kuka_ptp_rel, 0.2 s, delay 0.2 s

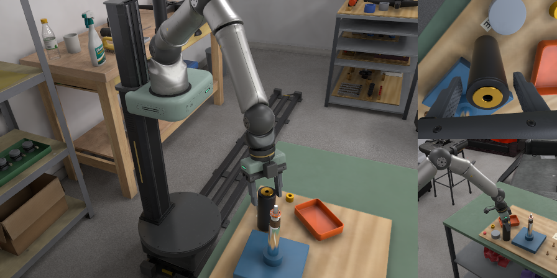R joints 29 49 -7 90 8 29 -1, 555 -352 123, 17 -13 -98, 63 77 0, 65. Torso joints 577. Base. Camera 780 -1072 801, -40 74 -54, 89 45 -5

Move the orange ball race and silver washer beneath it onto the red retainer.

PTP_REL {A1 -0.25, A2 -2.55, A3 -0.44, A4 -0.15, A5 -0.33, A6 2.72, A7 0.21}
